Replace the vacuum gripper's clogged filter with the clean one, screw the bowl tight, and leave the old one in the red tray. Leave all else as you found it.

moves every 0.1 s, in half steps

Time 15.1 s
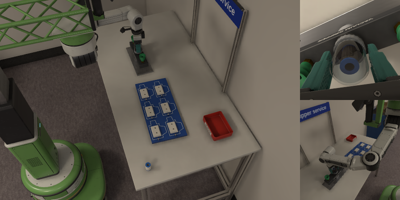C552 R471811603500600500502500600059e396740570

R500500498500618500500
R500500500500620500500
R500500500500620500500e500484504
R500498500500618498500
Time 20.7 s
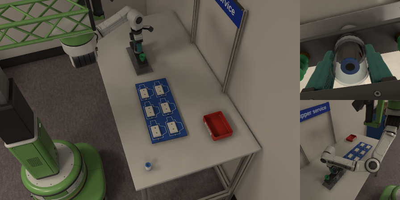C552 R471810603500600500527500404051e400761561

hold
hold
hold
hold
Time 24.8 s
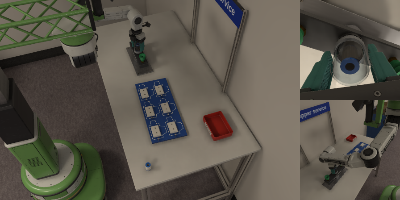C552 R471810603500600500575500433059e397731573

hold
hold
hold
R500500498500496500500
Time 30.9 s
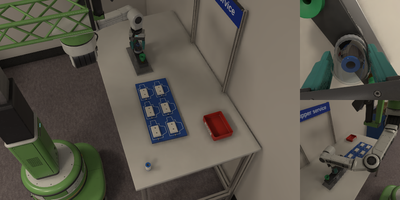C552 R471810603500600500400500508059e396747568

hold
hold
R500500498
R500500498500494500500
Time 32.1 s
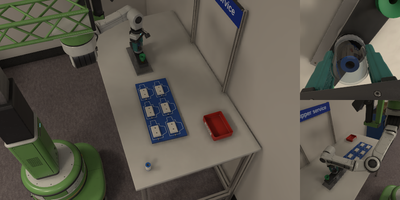C552 R471809603500600500461500408051e398754564

R502492498500404500500e507518491
R502488500500432500500e505510494
R500490500500464498500e502504498
R500496500500486500500
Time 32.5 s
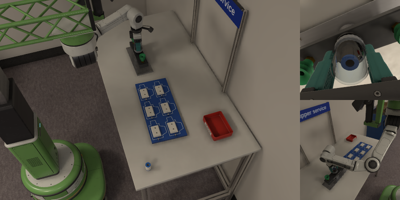C552 R471808603500600500512500401051e399757563

R500498500
R500500500500500500500
R500496500
R500476500
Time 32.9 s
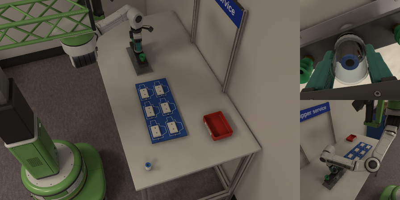C552 R471808603500600500513500401051e399757563

R498452500
R490436495500504500500
R479432488500510500500e477472510
R448450475500524500500e444478496
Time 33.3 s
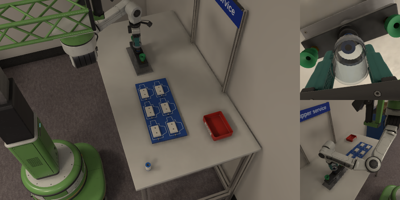C552 R469796601500600500510500400051e396753565

R414474459500538500500e407474481
R397496449498546500500e382462470
R393516447498550502500e386468458
R410550455498550502500e413500449
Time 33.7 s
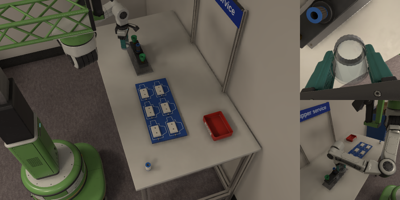C552 R449794592500600501478501402051e374747558

R437582466498548500500e439526446
R466610480498548500500e472536459
R485618492500546500500e495542469
R496612498500532500500e509552473
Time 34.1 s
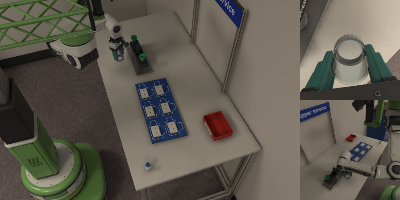C552 R441815587500600500446500416051e367753549

R498596498e513548475
R500566500
R500536500
R500514500
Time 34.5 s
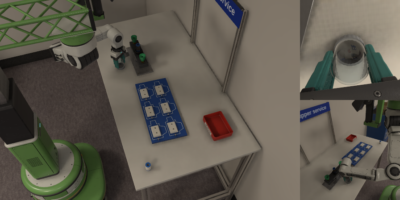C552 R441830587500600500441500419051e369761545

R500504500500500500500
hold
hold
R500504500500500500517
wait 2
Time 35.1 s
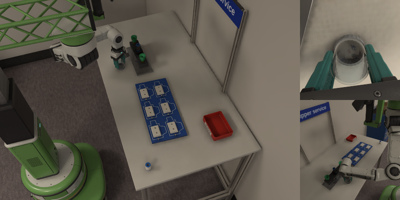C552 R441831587500600500441500419053e370761545

hold
hold
hold
R500484500
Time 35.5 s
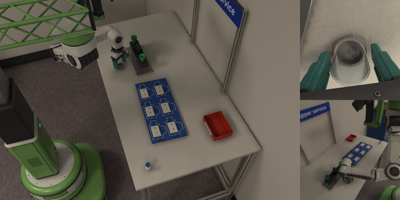C552 R441831587500600500441500419068e370761545

R500460500
R500430500
R500398500e486454523
R511382507e496446536
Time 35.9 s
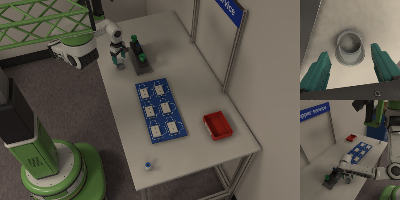C552 R441817587500600500441500419068e367756548

R530386517500502500500e519446548
R559414528e551458557
R588452543e582470565
R607486551e602482563
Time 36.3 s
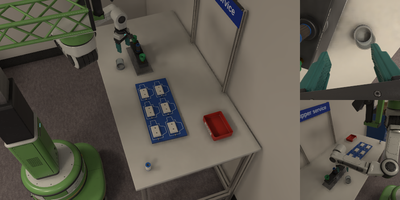C552 R452799593500600500440500420068e377746560

R611506553e609488553
R588526543
R554552528
R523562512
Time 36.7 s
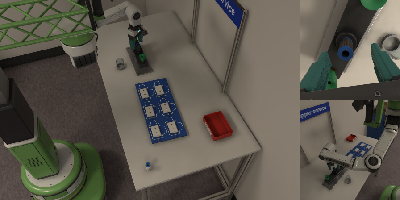C552 R470804602500600499440499420068e395746568

R508554505
R500532500
R500514500
R500504500500502500500
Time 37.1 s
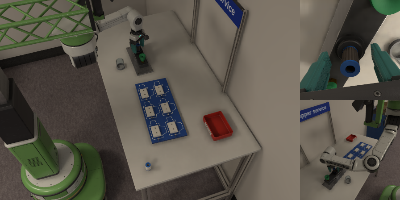C552 R471812603500600500440500420068e397750566

hold
hold
R498498500500500500460
R498498500500500500460
R500498500500500500460
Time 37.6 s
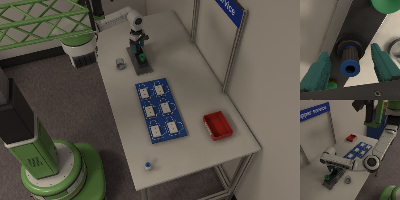C552 R471812603500600500440500420066e397750566

R500500498
R500500498500500500460
R500500500500500500468
hold
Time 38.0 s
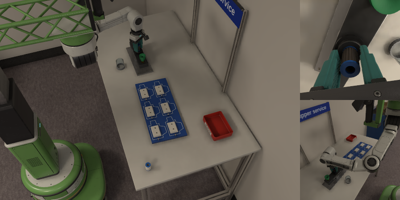C552 R471812603500600500440500420030e397750566

hold
hold
hold
R500490500
R500476500e495484506
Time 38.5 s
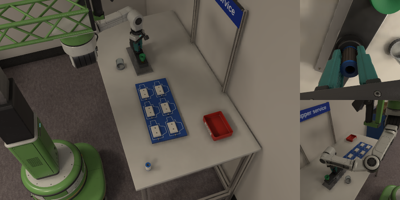C552 R471811603500600500440500420026e397750566

R503454494500502500500e495474510
R510432483500506500500e495470512
R530434461500510500500e509474513
R553456431500514500500e527490511
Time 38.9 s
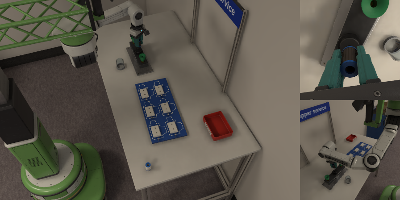C552 R474799599500600500437500423026e397744569

R570480409500518500500e543502508
R575498397500520500500e554510505
R575508395498522500500e562512504
R577514395498522500500
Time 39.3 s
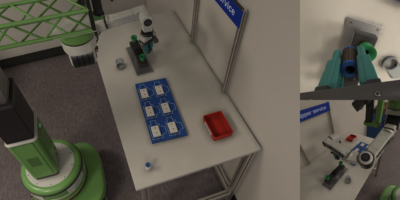C552 R490798578500600500426500433026e408746570

R577514395500520500500
R577516395500520500500e583516494
R577514397500520500500e587510491
R577514397498520498500e592510485
